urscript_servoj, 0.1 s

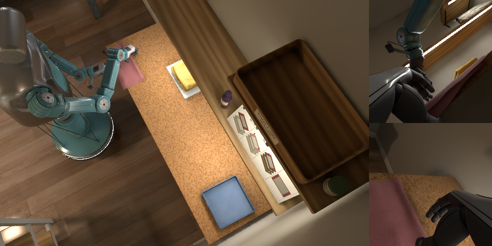R joints 44 5 -49 81 19 -69 21, 536 17 40, -1 -1 -100, 88 48 -1, 43, tips 15 18 124, 21 76 126, 4 76 125. L joints 5 12 -55 79 -119 -49 129, 429 12 -6, 85 -22 -47, -45 12 -88, 58, tips 15 -10 124, 21 -83 125, 4 -83 125. Torso joints 325. Base. Camera 393 -973 1698, 14 27 -95, 89 -47 -1
servoj([0.7743, 0.0822, -0.8600, 1.4179, 0.3262, -1.2066, 0.3706]) # right
rq_move(141) # right
set_thumb([0.015, 0.018, 0.124]) # right
set_index([0.021, 0.076, 0.126]) # right
set_middle([0.004, 0.076, 0.125]) # right
servoj([0.0852, 0.2059, -0.9592, 1.3758, -2.0718, -0.8539, 2.2525]) # left
rq_move(100) # left
set_thumb([0.015, -0.010, 0.124]) # left
set_index([0.021, -0.083, 0.125]) # left
set_middle([0.004, -0.083, 0.125]) # left
set_torso([0.325])
set_base([0.000, 0.000, 0.0000])

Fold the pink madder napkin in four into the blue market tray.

servoj([0.7743, 0.0799, -0.8608, 1.4125, 0.3238, -1.2010, 0.3706]) # right
rq_move(142) # right
set_thumb([0.015, 0.019, 0.124]) # right
set_middle([0.004, 0.075, 0.125]) # right
servoj([0.0927, 0.2043, -0.9585, 1.3679, -2.0692, -0.8514, 2.2565]) # left
rq_move(99) # left
